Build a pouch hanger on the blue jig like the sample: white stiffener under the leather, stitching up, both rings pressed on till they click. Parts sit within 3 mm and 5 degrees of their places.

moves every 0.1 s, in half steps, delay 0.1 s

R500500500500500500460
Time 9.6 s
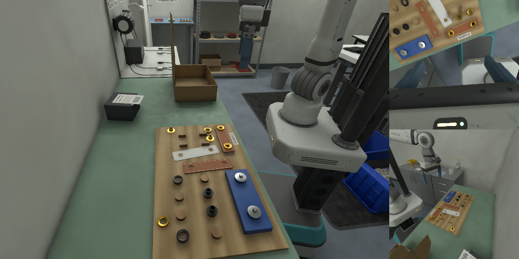C537 R531549389499600500516500599110e610484437

R494504502500500500460
R485512506500500500460
R466526512500500500460
R446540521500500500460
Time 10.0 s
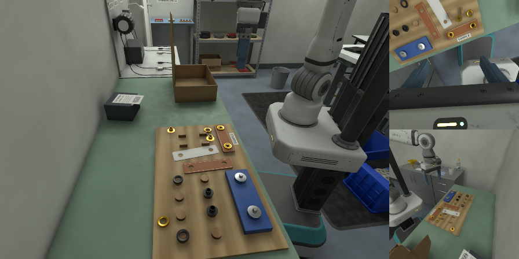C537 R528551390499600500516500599088e609484436

R431554527500500500460
R424560531500500500460
R420562532500500500460
R420562532
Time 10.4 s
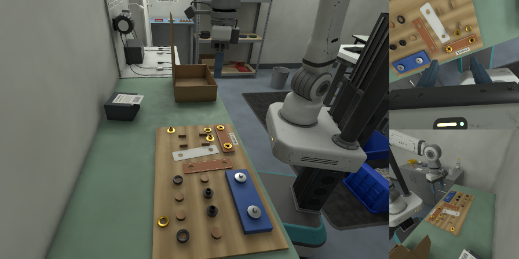C537 R513562396500600500516500599052e598485432

R422564531
R424566531
R426570530
R429574528
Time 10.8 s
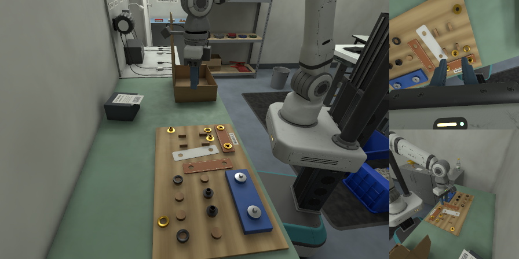C537 R497576403500600500516500599026e582489429

R436578528
R443584525
R450588520
R457594516
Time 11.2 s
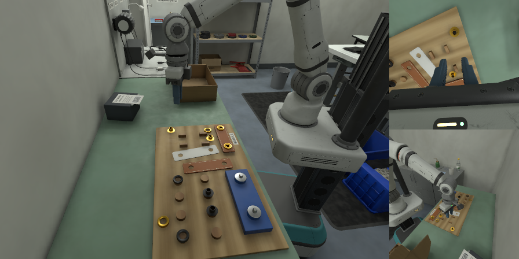C537 R483594408500600500516500599026e566496427

R469594513
R480590509
R489572505
R494548502
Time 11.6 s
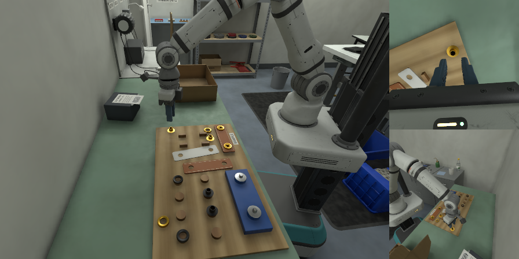C537 R476614411500600500516500599026e553504426

R498524501
hold
hold
hold
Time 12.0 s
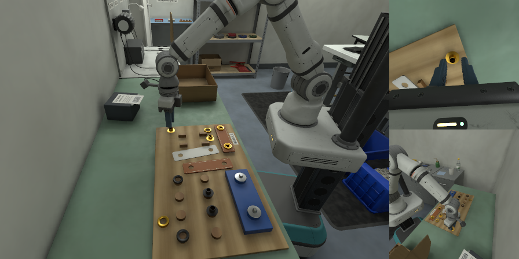C537 R476619411500600500516500599026e550507426

hold
R503508497
R504516494
R502520495
R501520497
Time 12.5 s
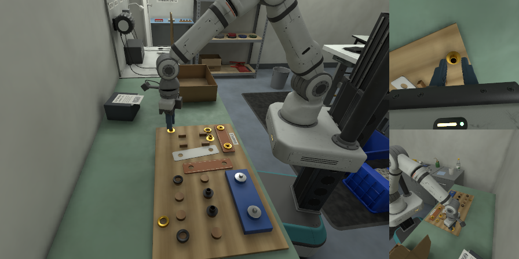C537 R476621410500600500515500599026e549507425

R500520500
R500516500
R502510499
R502502499500500500483
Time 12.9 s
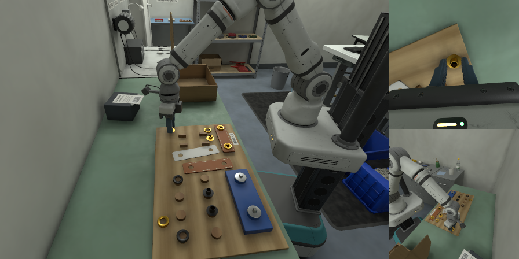C537 R476625410500600500515500599026e547509425

R500500500
R498500501
hold
hold
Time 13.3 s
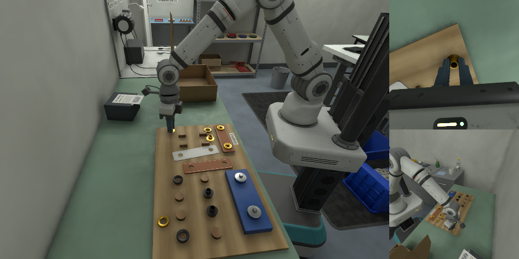C537 R476625410500600500515500599015e547509425

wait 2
R500486500
R502472499
R512456486
R526448469
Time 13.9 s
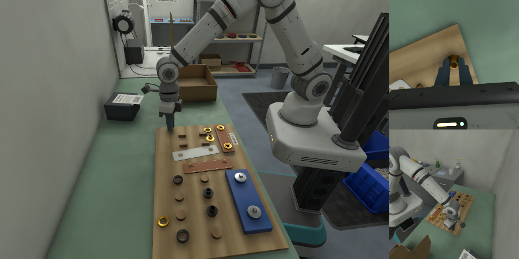C537 R476622410500600500515500599015e549508425

R547458447
R564478431
R569490422
R571494422
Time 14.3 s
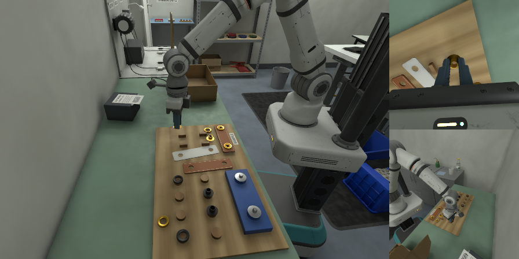C537 R486614399499600500516500599015e558502421

R571496422
R571496422
R571496422
R571494422
